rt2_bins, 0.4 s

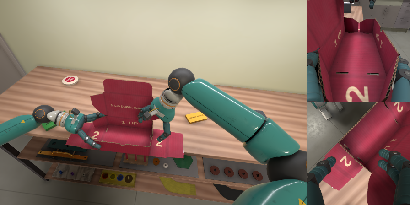R 492 -133 122, -6 31 -95, 52 82 24, 82, tips 0 -54 146, 12 46 147, -12 46 147. L 470 66 47, 16 -94 -29, -99 -16 -1, 126, tips 0 73 146, 12 -73 146, -12 -73 147. Base. Camera 169 -205 578, 70 15 -70, 26 -96 6

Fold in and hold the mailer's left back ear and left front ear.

0 130 95 127 128 196 5 149 128 137 128 128 118 128 128 118 128 128 129 129 127 128 129 23 128 128 128 128 128 128 128 128 128 128 128 128
